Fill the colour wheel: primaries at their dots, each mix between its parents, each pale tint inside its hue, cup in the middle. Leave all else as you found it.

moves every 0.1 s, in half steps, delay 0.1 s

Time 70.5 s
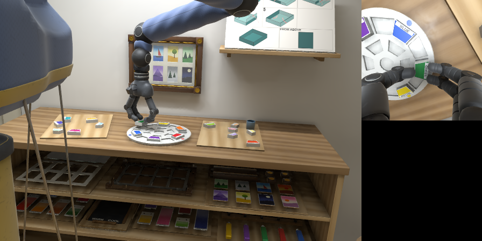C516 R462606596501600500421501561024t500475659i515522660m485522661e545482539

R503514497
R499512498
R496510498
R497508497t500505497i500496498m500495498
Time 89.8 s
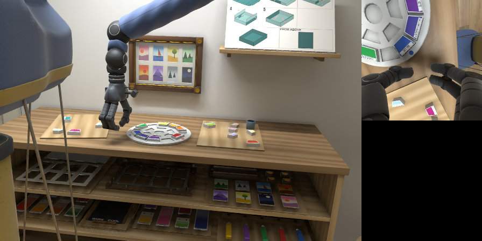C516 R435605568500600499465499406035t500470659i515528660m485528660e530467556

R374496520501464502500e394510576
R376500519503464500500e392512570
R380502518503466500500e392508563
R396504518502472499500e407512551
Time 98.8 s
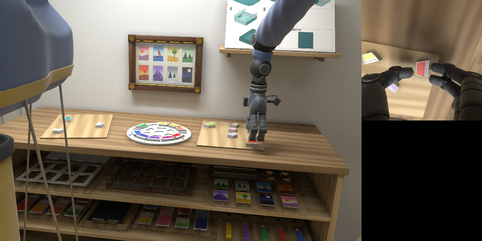C516 R571607555500600500497500400035t500470659i515528660m485528661e580462463

hold
hold
hold
R497504497
R496512495
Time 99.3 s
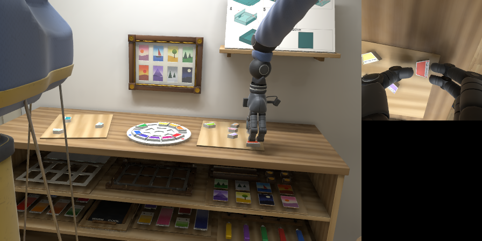C516 R571608555500600501497501400035t500470659i515528660m485528661e580462463

R496516495
R497514497t500505500i500495500m500495500
R499508498
Rt500505500i500495500m500494500
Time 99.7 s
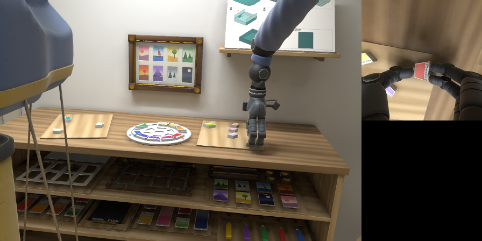C516 R570612554500600500497500400028t500474659i515525660m485525661e580463464

Rt500503500i500495500m500494500
Rt500498499i500499499m500499499
Rt500501498i500498498m500498498
Ri500499499
Rt500504499i500497499m500497499
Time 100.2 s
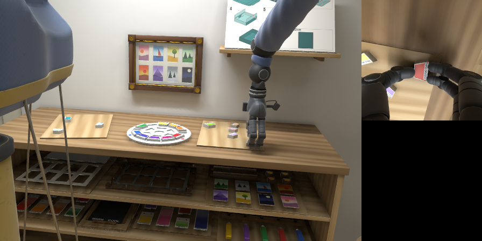C516 R570612554500600501497501400025t500474658i515522659m485522660e580463464

R496494498m500496499
R496488498i500496499
R494476499500498500500t500505498i500496499m500496499
R488464502500494500500t500506498i500495499m500495499
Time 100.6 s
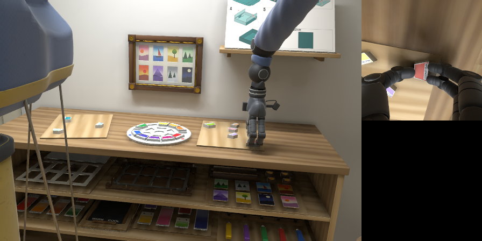C516 R570611554500600500497500400025t500474659i515521659m485521660e580462463

R465464511500480500500t500507497m500495498
R438472522500462500500
R409484534499444498500
R391492540499432498500e490494570
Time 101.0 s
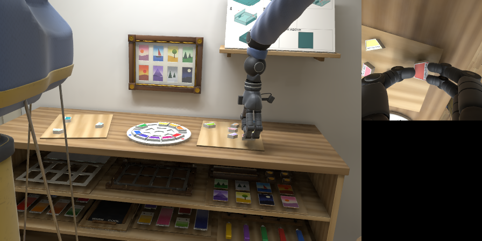C516 R561605557500600501517501401024t500475659i515521660m485521660e579461467

R379496542500426500500e486490581
R378496543500424500500
R378496541500424500500
R377496542500424500500
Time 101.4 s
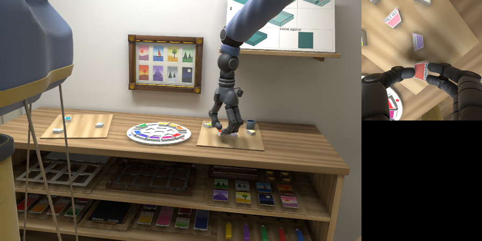C516 R537605566500600500565500424024t500475659i515521660m485521660e576460485

R378496543500424500500e469498598
R382498542500426500500e465496599
R400500536500436500500i500494498m500494498e466498585
R421502526498452501500e471500568
